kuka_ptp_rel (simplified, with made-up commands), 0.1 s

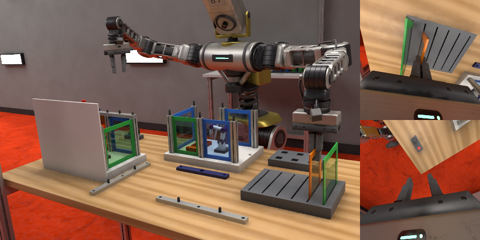R joints 117 74 -88 98 -78 116 -58, 380 -400 315, 0 0 -100, 100 -9 0, 39. L joints 105 77 -112 64 -84 85 1, 405 599 128, 0 0 -100, 26 -96 0, 2. Torso joints 415. Base. Camera 1256 1076 477, -62 -75 -24, -76 65 -7

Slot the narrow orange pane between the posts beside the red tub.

R: PTP_REL {A1 -0.01, A2 -0.05, A3 -0.01, A4 -0.02, A5 0.00, A6 -0.01, A7 0.03}
L: PTP_REL {A1 1.46, A2 0.09, A3 0.88, A4 0.43, A5 -0.80, A6 2.19, A7 0.17}
L: GRIP(0.2)
